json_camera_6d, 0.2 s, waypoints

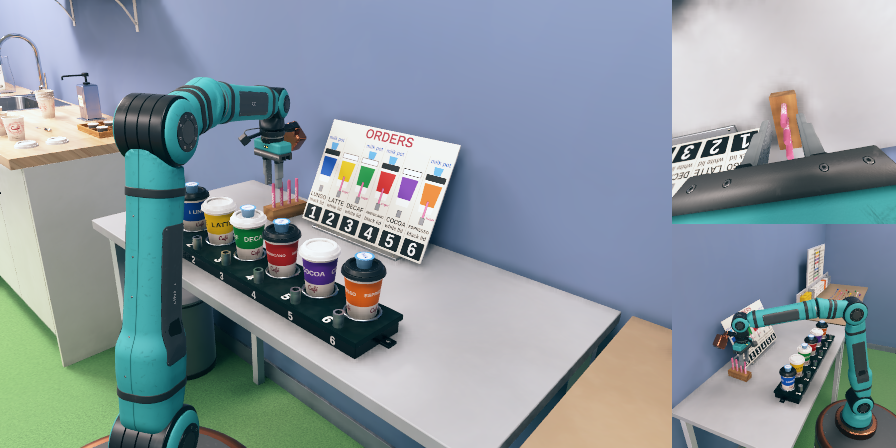R -179 -120 1514, -2 93 38, -72 -28 64, 35. Base. Camera 572, 2 -93 -37
{"arm": {"position": [-0.179, -0.120, 1.514], "rotation": [-0.695, 0.257, -0.672, -0.719, -0.277, 0.637], "gripper": 0.035}, "base": [0.000, 0.000, 0.000]}

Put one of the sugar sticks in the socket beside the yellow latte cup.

{"arm": {"position": [-0.179, -0.100, 1.522], "rotation": [-0.695, 0.258, -0.671, -0.719, -0.278, 0.637], "gripper": 0.035}, "base": [0.000, 0.000, 0.000]}
